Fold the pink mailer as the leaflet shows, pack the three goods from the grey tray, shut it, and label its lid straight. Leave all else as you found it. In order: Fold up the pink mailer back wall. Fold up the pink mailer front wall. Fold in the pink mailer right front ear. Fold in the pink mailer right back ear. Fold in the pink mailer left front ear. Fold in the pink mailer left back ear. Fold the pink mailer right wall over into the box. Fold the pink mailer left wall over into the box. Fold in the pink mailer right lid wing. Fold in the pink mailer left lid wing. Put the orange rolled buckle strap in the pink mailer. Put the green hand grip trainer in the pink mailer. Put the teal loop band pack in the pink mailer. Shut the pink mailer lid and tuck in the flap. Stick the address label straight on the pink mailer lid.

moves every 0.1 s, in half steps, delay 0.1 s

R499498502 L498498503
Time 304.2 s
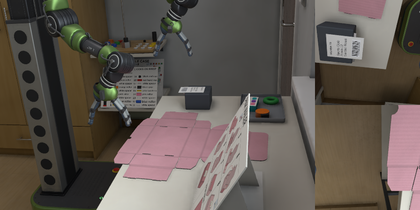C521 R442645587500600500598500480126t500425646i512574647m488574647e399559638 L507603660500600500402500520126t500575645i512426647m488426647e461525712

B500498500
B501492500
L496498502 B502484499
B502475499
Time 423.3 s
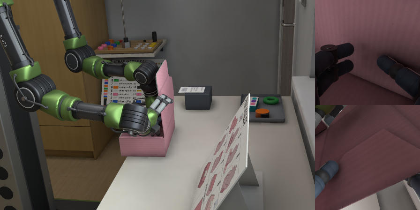C521 R493630567550500587534408480068t500454646i512540647m488539647e393599547 L484664595503591458517541590028t500521644i512475646m488476646e410600653

R514494504485496473500i500493499m500495499
R511494502492500486500t500511499i500497500m500499500
R504496498501506505500t500509499i500500501m500503500
R499498497510512519500t500508500i500501501m500504501
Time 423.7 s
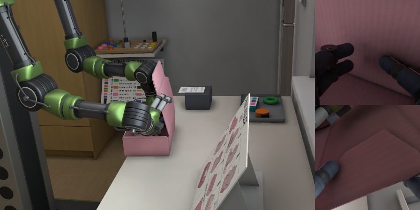C521 R494630568545500589525404487063t500455646i512536646m488534646e394599547 L485664595504591458517541590030t500523644i512475646m488476646e410600653

R496500495516516528500t500506500i500502501m500504501
R492502493519518532500t500505500m500503501
R490506490520518533500i500499500m500499500
R488508489522516534500t500501500m500499500
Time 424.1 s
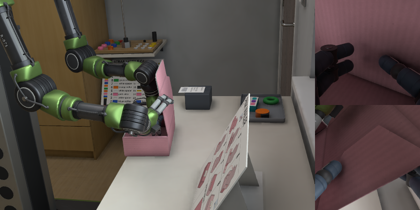C521 R493630566553500585540412475062t500459645i512539647m488538647e393599547 L485664595504591458517540590030t500523644i512475646m488476646e410600653

R486510485524516535500i500499500
R480510482524516535500
R469512470523518532500
R460512456520516525500t500499500
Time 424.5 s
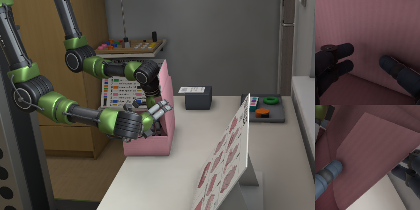C521 R489632562563500578555429456061t500459645i512539647m488537647e389600548 L485664595504591458517540590030t500523644i512475646m488476646e410600653

R461506447506506506500m500501500
R468500443491496488500i500502500m500504500 L487528511
R474498437487494483500t500499500 L487514511
R476498433 L487494511
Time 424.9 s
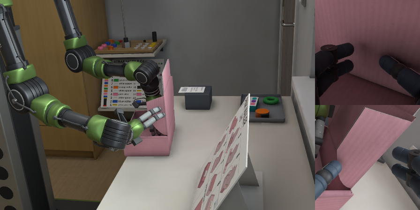C521 R483633553564500577555430455063t500459645i512539647m488538647e386600547 L485663595504591458517540590031t500523644i512475646m488476646e410600653

R484498452 L490466510t500533502
R492498477 L493446508
L497450505t500513499
Lt500483500
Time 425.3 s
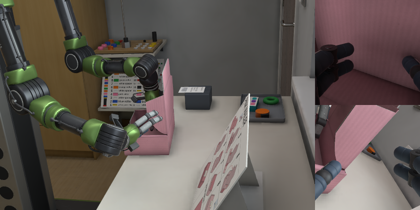C521 R481632545563500577553427457065t500458645i512540647m488540647e387600544 L484656596503591459517540590063t500556647i512475646m488476646e409601654

Lt500472499
Lt500474499
Lt500485498
Lt500493499
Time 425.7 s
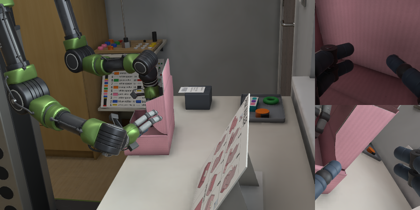C521 R481632545563500577553427457065t500458645i512540647m488540647e387600544 L483655596503591458517541590036t500529646i512475646m488476646e409600654

hold
R499500502
hold
L500500500
R499500502
hold
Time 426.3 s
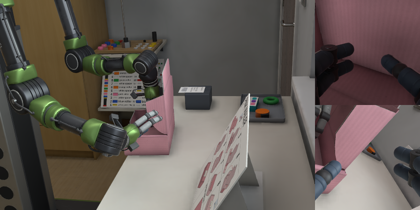C521 R481633545563500577553427457065t500458645i512540647m488540647e387600544 L484655596503591458517541590033t500526645i512475646m488476646e409600654

hold
hold
R454496508497506494500t500505500i500495500m500495500 L479462513498498496500t500509500i500491500m500491500
R410494515494512490500 L462424526496494495500t500516500i500484500m500483500
R391494525491512488500t500505500m500495500 L455410541489492496500t500515500
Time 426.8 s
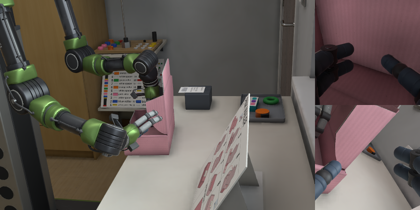C521 R480633546564500577552427457064t500459645i512540647m488540647e385600545 L483653596503591458517541590035t500527645i512474647m488474646e408601654

R407492529484506488500t500505500i500495500m500495500 L464422551480492498500m500490500
R448500535475496490500t500505500i500494500m500495500 L483450562470492504500
R485508538466488492500t500505500m500495500 L500472567460494509500
R508512542461482496500t500505500i500494500m500495500 L512486571455494513500
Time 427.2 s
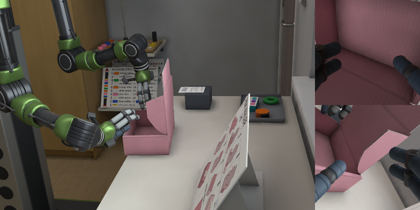C521 R463632550568502574545419462051t500465646i512534647m488534647e369602558 L477639605507586449513550586064t500541645i512460646m488460646e399602661

R512512544458480497500t500505500i500494500m500495500 L514488572455496513500
R510510543458480497500t500505500i500494500m500495500 L513488574455494513500
R510508543458480497500t500505500i500494500m500495500 L509490577457494514500
R510508543458480497500t500505500i500494500m500495500 L511492578457494514500
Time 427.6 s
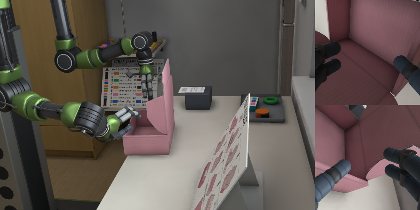C521 R465635558559520578546412488039t500471646i512527647m488528647e367602558 L479636617502569427505572569065t500542645i512460646m488459646e395602664

R513508545457480498500t500505500i500494500m500495500 L514492575457494514500
R514510543457478498500t500505500i500494500m500495500 L527492569457494514500
R519508543457478498500t500505500i500494500m500495500 L537492563457492514500
R520510542457480498500t500505500i500494500m500495500 L556490555459492515500
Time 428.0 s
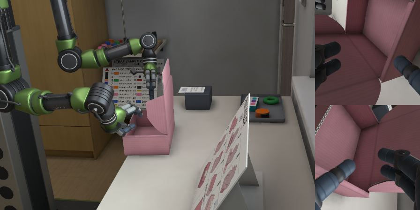C521 R467637566549540577544412517028t500477646i512520647m488523647e367602558 L482634630500547412495588547065t500542645i512460646m488459646e398602664

R521510544459480499500t500505500i500494500m500495500 L566490550459492515500
R521510544459480499500t500505500i500494500m500495500 L573488545459492515500
R523510544459480499500t500505500i500494499m500495500 L575488541460492516500
R524510542458480501500t500505500i500494499m500495500 L580488530465494517500
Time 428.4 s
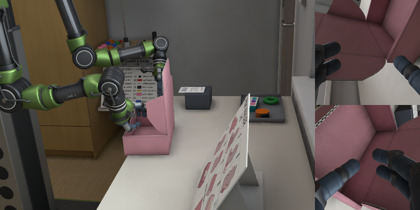C521 R471639573540559570540420545016t500483646i512514647m488517647e371602556 L493632639501522402484596522065t500542645i512460646m488459646e412600668

R526510543458480501500t500505500i500494500m500495500 L581488512473496515500
R526512543459478499500t500505500i500495500m500495500 L576490477484498512500
R526512543459478499500t500505500i500495500m500495500 L564492442495502509500
R525512540461478500500t500505500m500494500 L533494422501502505500
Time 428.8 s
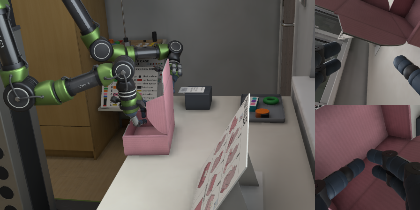C521 R476642581531576557533435569004t500488646i512507647m488512647e379602557 L508630641502504400475597503065t500542645i512460646m488459646e429595674

R526512538461478500500t500505500i500498500m500494500 L509494424505502503500
R530514536462476501500t500503499i500497499m500497499 L494496450
R529520533466476503500t500510495i500492496m500493496 L493496475
R526544522475480504500t500515492i500488494m500489494
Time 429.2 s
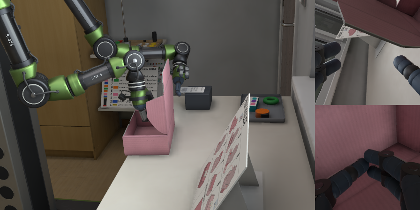C521 R482645588523590538520457588000t500494645i512504647m488505646e391600562 L512629629501505400472596505065t500542645i512460646m488459646e433594670

R521570512485486503500t500518490i500486493m500486494
R515580502494490503500t500510495i500491496m500492497
R510570494501494503500t500503499i500496499m500498500
R506542494t500499500i500501500m500502500
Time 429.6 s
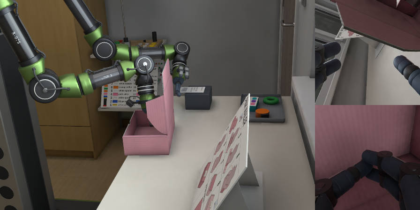C521 R485655590518593531513466593000t500497643i512502646m488503645e395599564 L512629628501505400472596505065t500542645i512460646m488459646e432594670

R500520496502500501500t500499500m500501500
hold
hold
Ri500499500
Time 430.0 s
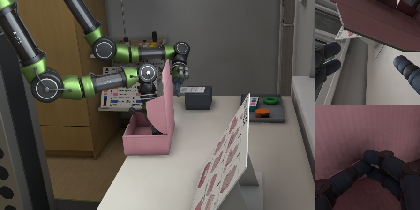C521 R486661590516593532513466593000t500495644i512504646m488504646e396598564 L512629628501505400472596505065t500542645i512460646m488459646e432594670

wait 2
R497498498
R498498496i500498499 L497498498
Rt500501500m500499500
hold
R498498499
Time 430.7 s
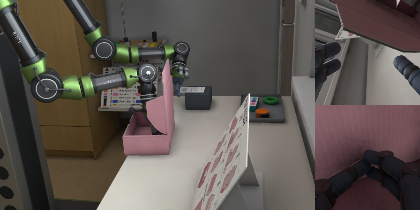C521 R486661589516593532513466593000t500495644i512503646m488504646e396598564 L512629628501505400472596505065t500542645i512460646m488459646e432594670

hold
Rt500502500
R498508499
R498524499 L499498497500502500500
R498540499
R498548499t500501499
R498542499 L485498503500496504500
